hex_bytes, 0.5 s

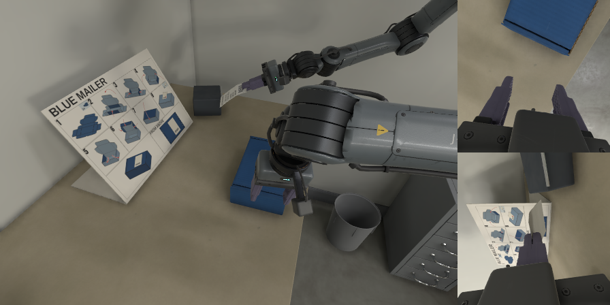R 68 425 840, -91 41 4, 41 91 -1, 0. L 96 430 358, -9 97 22, 99 10 -5, 60. Base. Camera 582, 1 66 75, 100 -2 0

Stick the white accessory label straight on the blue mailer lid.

32B8E36388AB904855FFB8008008008008008005CA800800800
